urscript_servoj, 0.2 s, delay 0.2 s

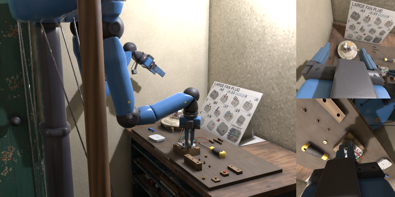R joints -4 5 101 1 -107 130, 456 -183 84, -3 2 -100, -81 58 3, 14. L joints 7 2 142 6 -95 -5, 513 250 348, 77 0 -64, 0 -100 0, 94. Torso joints 832. Base. Camera -318 -1448 638, 40 89 -23, 91 -41 -2
servoj([-0.0748, 0.0836, 1.7571, 0.0188, -1.8681, 2.2691]) # right
rq_move(218) # right
servoj([0.1299, 0.0353, 2.4858, 0.1002, -1.6523, -0.0797]) # left
rq_move(0) # left
set_torso([0.832])
set_base([0.000, 0.000, 0.0000])

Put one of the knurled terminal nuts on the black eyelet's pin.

servoj([0.0146, 0.1379, 1.7578, 0.0989, -1.9109, 2.0269]) # right
rq_move(209) # right
servoj([0.1278, 0.0365, 2.4840, 0.0984, -1.6521, -0.0789]) # left
